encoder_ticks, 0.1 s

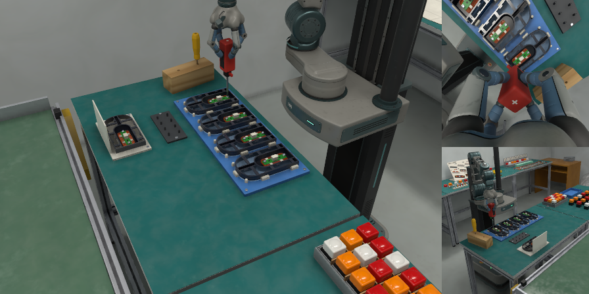R joints 100 -80 -11 126 0 65 69, 278 -252 1007, 0 0 -100, 3 -100 0, 35, tips 0 -28 156, 26 0 157, 0 27 156, -28 0 157. Torso joints 581. Base. Camera 936 941 1675, -37 -69 -62, -88 47 -1
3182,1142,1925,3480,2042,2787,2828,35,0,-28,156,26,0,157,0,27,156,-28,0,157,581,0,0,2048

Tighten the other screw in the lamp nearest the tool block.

3179,1136,1924,3487,2056,2781,2832,20,0,-7,146,-8,-4,137,0,-6,137,6,-4,137,581,0,0,2048
